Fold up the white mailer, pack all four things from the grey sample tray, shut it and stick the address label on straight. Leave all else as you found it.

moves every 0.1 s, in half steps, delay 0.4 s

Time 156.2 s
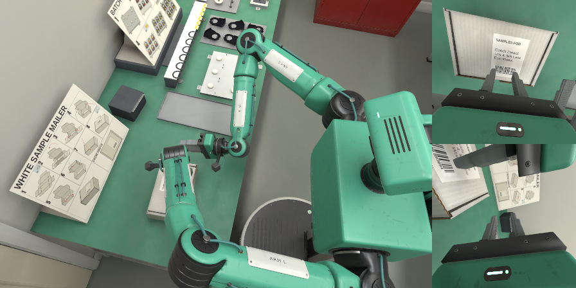C561 R472752386405526516474404505031e538696459 L472759351500600500518500598037e494660274

L468456401500500500506
L468456401e516486419
L468456403498500500504e519486427
L474464421
L481474442e508508453
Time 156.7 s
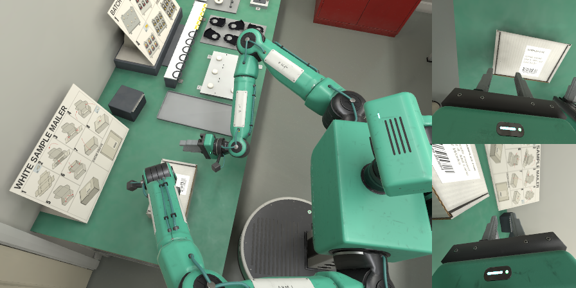C561 R472752386405526516474404505031e538696459 L462744325500600501518499598056e498650248

L490484467e503512471
hold
hold
hold
R502498500
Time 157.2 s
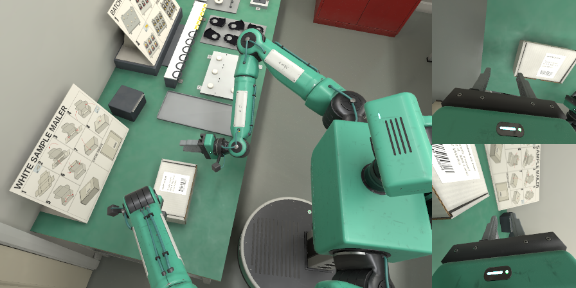C561 R472752386405526516474404504031e538696459 L456736308500600500518500598060e501648234

hold
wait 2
R492478521500500502510
R485456544500500502523
R479442561
R479440563500500500506 L504498502
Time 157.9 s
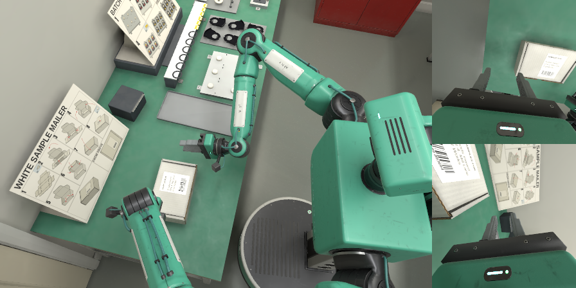C561 R472752386405526516474404504031e538696459 L456736307500600500518500598060e501648233

R482448553e552464534
R488460538e537470522
R494478519e520486512
Re504498502
hold
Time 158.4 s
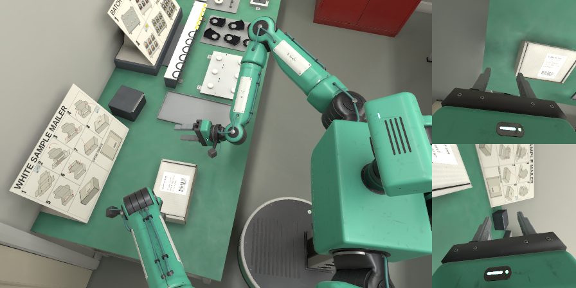C561 R468742397405526517475403505060e549689467 L456736308500600500518500598060e501648233

hold
hold
hold
L502498498
hold
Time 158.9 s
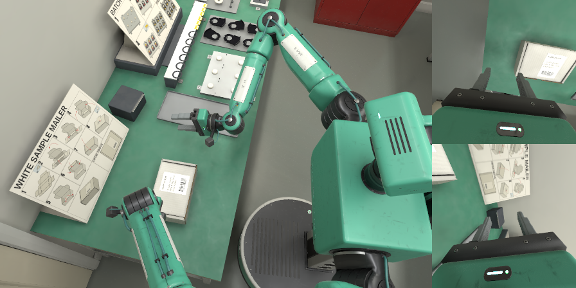C561 R466737402405526517475403505060e555686470 L456736308500600500518500598060e501648233

hold
hold
hold
hold
hold
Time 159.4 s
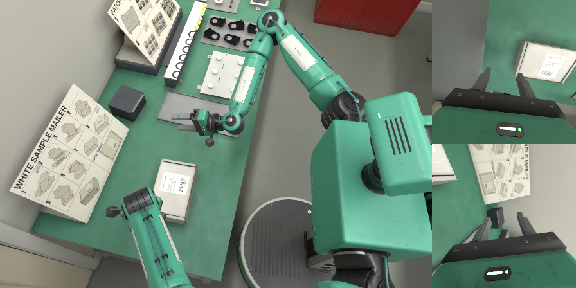C561 R466737402405526517475403505060e555686470 L456736308500600500518500598060e501648233

hold
hold
hold
hold
hold
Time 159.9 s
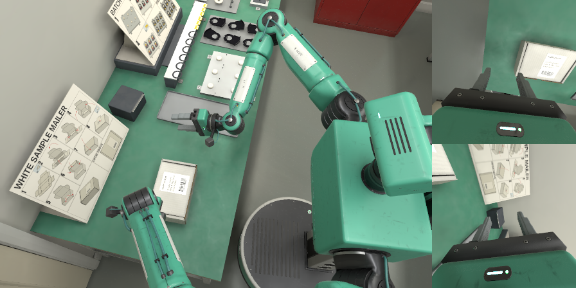C561 R466737402405526517475403505060e555686470 L456736308500600500518500598060e501648233

done
